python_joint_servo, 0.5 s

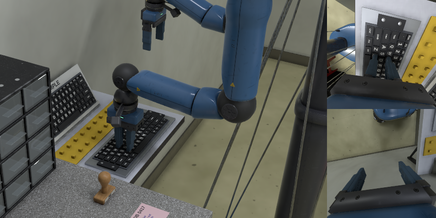R joints 6 14 97 0 -111 -6, 511 -260 146, 0 0 -100, 0 100 0, 94. L joints -3 -9 102 0 -93 -86, 377 199 28, 0 0 -100, 100 1 0, 25. Torso joints 831. Base. Camera -233 1360 952, 33 -79 -52, -91 -42 5
right.servo_j([0.102, 0.243, 1.690, 0.000, -1.933, -0.102])
right.gripper.move(0.094)
left.servo_j([-0.054, -0.163, 1.788, -0.001, -1.623, -1.508])
left.gripper.move(0.025)
torso.move(0.831)
base.move(0.000, 0.000, 0.000)

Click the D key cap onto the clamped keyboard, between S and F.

left.servo_j([-0.058, -0.205, 1.833, -0.001, -1.625, -1.505])
